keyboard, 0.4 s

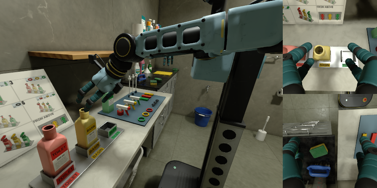R 238 121 1151, 0 100 0, -43 0 -90, 112, tips 19 -66 131, 19 66 131, -19 66 131, -19 -66 131. L -158 173 408, -60 77 24, 39 2 92, 68, tips 19 42 131, 19 -42 131, -19 -42 131, -19 42 131. Base. Camera 376, 1 34 94, 100 -4 0

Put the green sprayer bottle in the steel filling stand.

L> d3 f2 w88 x1
